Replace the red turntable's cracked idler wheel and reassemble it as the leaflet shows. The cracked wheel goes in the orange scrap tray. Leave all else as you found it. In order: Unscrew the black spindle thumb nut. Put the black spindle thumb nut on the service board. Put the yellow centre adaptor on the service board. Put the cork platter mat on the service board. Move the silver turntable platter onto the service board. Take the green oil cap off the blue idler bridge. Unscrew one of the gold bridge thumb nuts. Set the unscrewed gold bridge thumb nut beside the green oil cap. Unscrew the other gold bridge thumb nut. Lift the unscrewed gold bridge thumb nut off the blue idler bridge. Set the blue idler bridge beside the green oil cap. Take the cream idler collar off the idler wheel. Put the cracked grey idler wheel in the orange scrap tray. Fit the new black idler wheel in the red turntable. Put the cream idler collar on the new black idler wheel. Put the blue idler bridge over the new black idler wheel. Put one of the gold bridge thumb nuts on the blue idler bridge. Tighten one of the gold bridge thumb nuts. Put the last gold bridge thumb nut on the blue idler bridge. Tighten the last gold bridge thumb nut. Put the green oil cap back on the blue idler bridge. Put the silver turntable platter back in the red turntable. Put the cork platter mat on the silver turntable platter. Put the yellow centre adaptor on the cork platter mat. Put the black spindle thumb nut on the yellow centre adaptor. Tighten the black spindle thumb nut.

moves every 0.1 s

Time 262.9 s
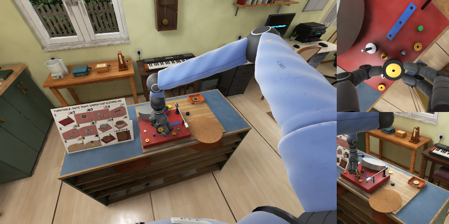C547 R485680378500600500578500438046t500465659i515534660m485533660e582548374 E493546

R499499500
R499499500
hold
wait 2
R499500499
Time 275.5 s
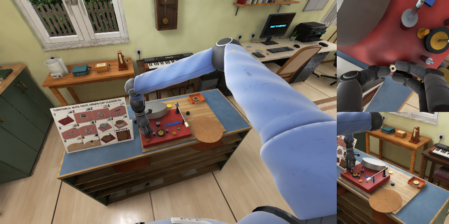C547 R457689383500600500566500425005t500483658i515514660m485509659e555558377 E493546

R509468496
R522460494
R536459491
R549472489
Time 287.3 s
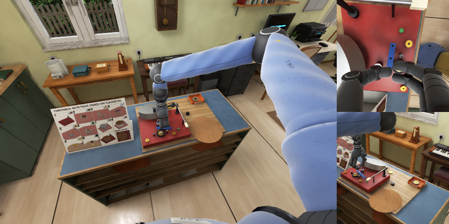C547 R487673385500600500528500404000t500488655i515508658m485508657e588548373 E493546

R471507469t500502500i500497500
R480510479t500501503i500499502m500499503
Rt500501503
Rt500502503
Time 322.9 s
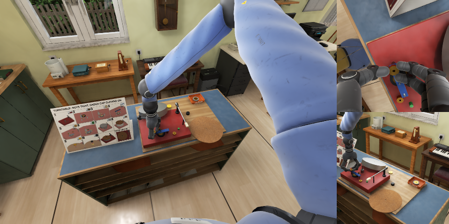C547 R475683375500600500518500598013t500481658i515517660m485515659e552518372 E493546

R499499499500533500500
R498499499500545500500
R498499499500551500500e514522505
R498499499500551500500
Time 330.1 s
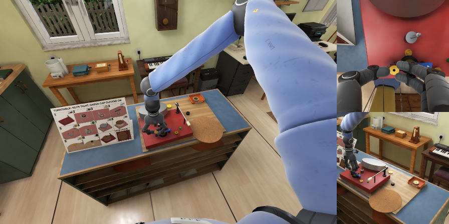C547 R478680374499600500595501532012t500482657i515517663m485516663e562524374 E493546

R503493504500456499500
R503493504501457499500
R503493505501457499500e493489497
R503494505501456498500e493491498
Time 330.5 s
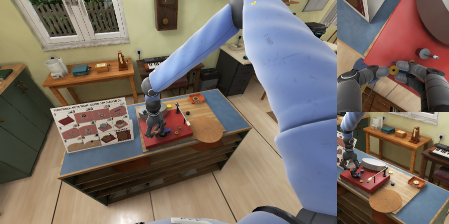C547 R478681373499600499557502582012t500481657i515516663m485515663e559519373 E493546

R503494505501457498500e489488497
R502495505502462499500e487485496
R502495505502470499500e488486496
R501493506502483499500
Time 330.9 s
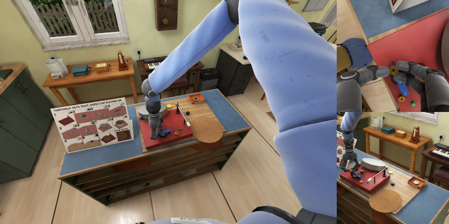C547 R479682373499600498510502600012t500480657i515516663m485515663e554515372 E493546

R501492506502494499500
Ri500497497m500498497
Rt500506497i500496499m500497499
Rt500507497
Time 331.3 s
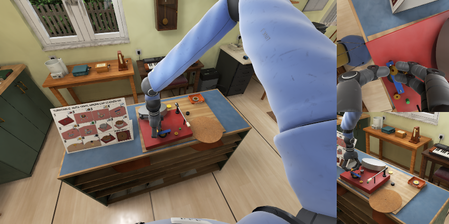C547 R479680375500600500508500600011t500481658i515515660m485514660e553513371 E493546

Rm500496499
Rt500507496
R498499498
hold
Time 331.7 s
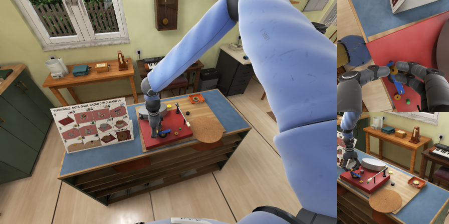C547 R479680375500600500508500600010t500482659i515515660m485514660e553513371 E493546

hold
hold
R499496498
R497494497
R489494493
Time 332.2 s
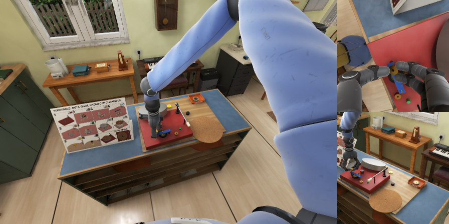C547 R478679374500600500508500600010t500482659i515515660m485514660e553513371 E493546

R481497488
R476498485t500508495m500496499
R475499485
R477499486
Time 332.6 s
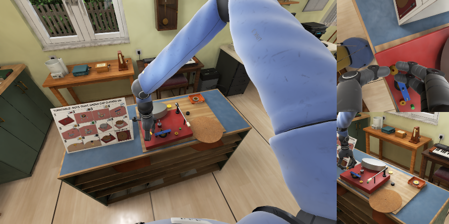C547 R468679369500600500508500600010t500482659i515515660m485514661e545514371 E493546

R478501486
R482506489
R487513491
R493517495
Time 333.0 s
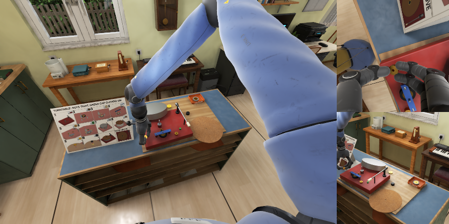C547 R462683365500600500508500600010t500482659i515515660m485514661e538517371 E493546

R497518498
R499514499i500496499m500497499e495512502
R500508499
hold
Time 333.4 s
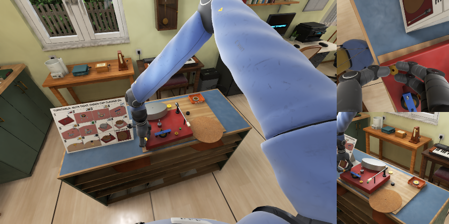C547 R462688365500600500508500600010t500482659i515515661m485514661e536522372 E493546

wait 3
R499499499
hold
R500499499
R500499500
hold
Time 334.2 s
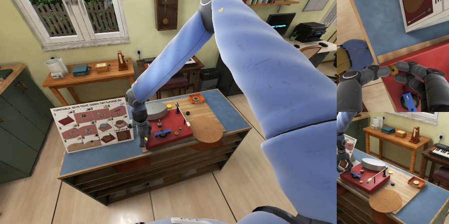C547 R462688365500600500508500600010t500482659i515515661m485514661e536522372 E493546

hold
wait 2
R499500499
R499501499
R499501498
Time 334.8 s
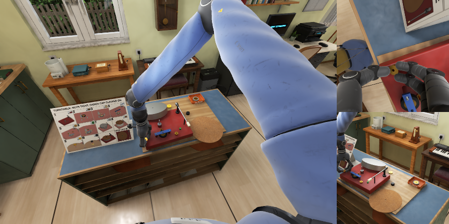C547 R462689365500600500508500600010t500482659i515515661m485514661e536522372 E493546

R499501499
R499501499
R499501499
R499501499
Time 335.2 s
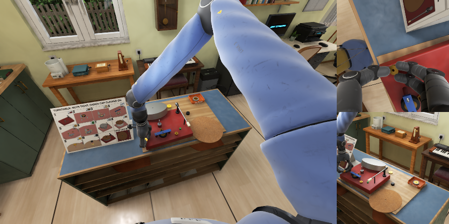C547 R462690365500600500508500600010t500482659i515515661m485514661e536523372 E493546

hold
hold
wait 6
Rt500504497i500498500m500499500
Rt500501500i500499500m500499500
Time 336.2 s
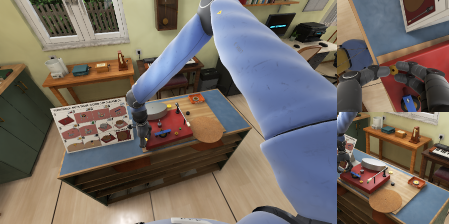C547 R462690365500600500508500600010t500482658i515515661m485515661e536523373 E493546

Rt500499500i500501500m500501500
Rt500497500i500503500m500503500
Rt500496500i500504500m500504500
Rt500493500i500508500m500509500
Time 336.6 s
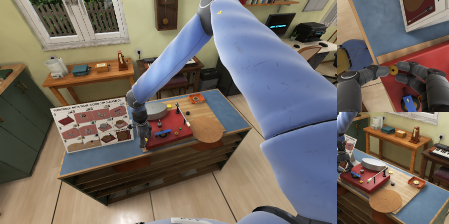C547 R462690365500600500508500600016t500479659i515518661m485517661e536523373 E493546

Rt500492500i500509499m500510499
hold
Rt500497500
Ri500501500m500501500
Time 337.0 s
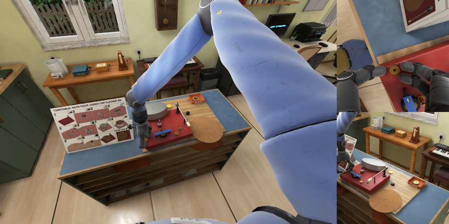C547 R462690365500600500508500600032t500472659i515527660m485527660e536523373 E493546

hold
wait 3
R500501501
R499503502
R499503501
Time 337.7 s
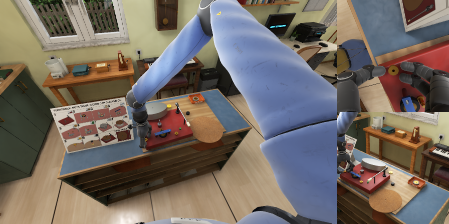C547 R462691366500600500508500600033t500471659i515527660m485527660e536524373 E493546

hold
hold
hold
Rt500506500i500495500m500495500
hold
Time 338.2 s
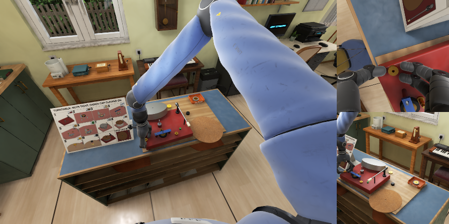C547 R462691366500600500508500600027t500474659i515524660m485524660e536524373 E493546

Ri500495500m500495500
Rt500503500i500495500m500495500
Ri500495500m500495500
Rt500503500i500495500m500495500
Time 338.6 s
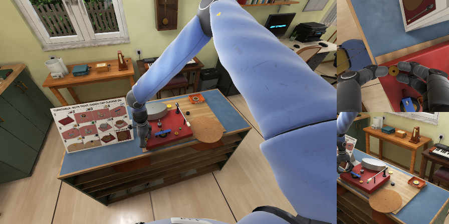C547 R462691366500600500508500600018t500478659i515519660m485519660e536524373 E493546

Rt500503500i500495500m500495500
Rt500499500i500499500m500495500
R499500499t500500499i500499499m500499499
Rt500503498i500498498m500499498
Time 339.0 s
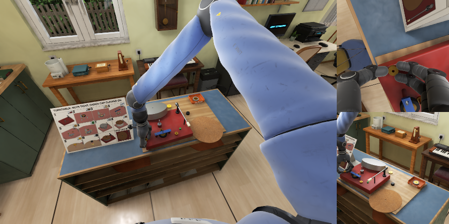C547 R462691366500600500508500600016t500478659i515517660m485516660e536524373 E493546

Ri500497498m500499498
Ri500498499
Rt500504498i500497499m500497499
R500500499
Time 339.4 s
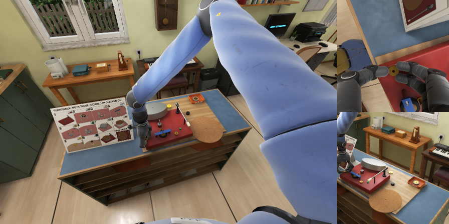C547 R462692366500600500508500600014t500479658i515517660m485516660e535525373 E493546

Rt500504499
hold
R499500499t500504499i500496499m500497499
hold
Rt500504498
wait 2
R499496499
